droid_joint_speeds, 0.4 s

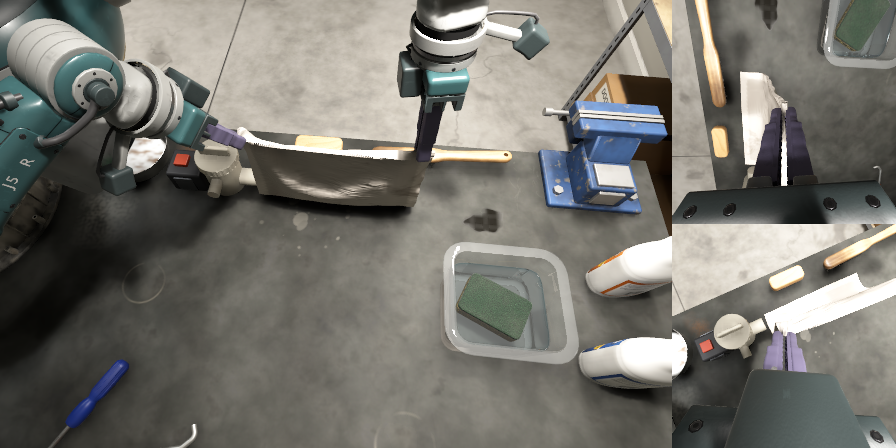R joints 81 -4 -76 101 86 -77 -1, 197 165 1010, -15 47 -87, 96 26 -3, 3. L joints 79 65 -61 88 84 -103 -106, 371 349 1011, 10 -2 -99, 80 -59 9, 4. Torso joints 558. Camera 539 72 1411, -35 27 -90, 63 78 -1

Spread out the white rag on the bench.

[-0.28, 0.42, -0.22, -0.03, -0.17, 0.12, -0.49, 0.99, -0.21, -0.58, -0.23, -0.28, -0.45, 0.33, 0.12, 0.99, 0.000]
